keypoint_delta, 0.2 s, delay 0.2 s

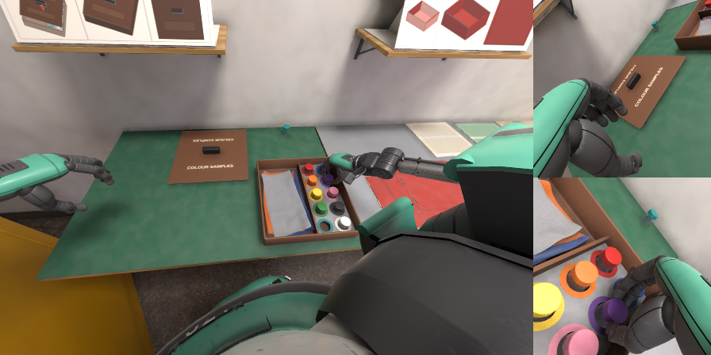R 257 507 398, 0 100 7, -47 -7 88, 26, tips 15 25 124, 24 67 125, 7 65 126, -10 43 56, -22 42 51. L -348 332 201, 11 97 21, -44 24 -87, 50, tips 15 -14 124, 21 -79 126, 4 -79 125, -13 -79 122, -28 -82 109. Base. Head -30 48. Camera 559, 4 79 61, 100 -5 0

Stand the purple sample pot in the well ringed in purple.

R500500500504500493496499507t500497500i500504500m500505500r500500500l501499501 L500500500498501496502499504t500500500i500500500m500500500r500500500l500500500 B500500500 E501500
